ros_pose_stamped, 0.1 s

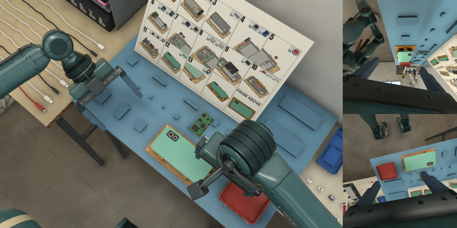R 416 23 214, 0 0 -100, 0 100 0, 110. L 401 312 124, 1 -73 -68, 97 -17 18, 110. Base. Camera 260 39 861, 27 21 -94, 63 -78 1
right_pose: {position: {x: 0.4159, y: 0.0234, z: 0.2135}, orientation: {x: 0.000, y: 1.000, z: 0.000, w: 0.000}}
right_gripper: {position: 0.1100}
left_pose: {position: {x: 0.4008, y: 0.3121, z: 0.1236}, orientation: {x: 0.724, y: 0.563, z: -0.242, w: 0.316}}
left_gripper: {position: 0.1100}
base: {forward: 0.0000, left: 0.0000, turn_left: 0.000}

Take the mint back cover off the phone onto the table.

right_pose: {position: {x: 0.4160, y: 0.0231, z: 0.2138}, orientation: {x: 0.000, y: 1.000, z: 0.000, w: 0.000}}
left_pose: {position: {x: 0.4103, y: 0.2816, z: 0.1108}, orientation: {x: 0.653, y: 0.612, z: -0.306, w: 0.324}}
base: {forward: -0.0001, left: 0.0000, turn_left: 0.000}
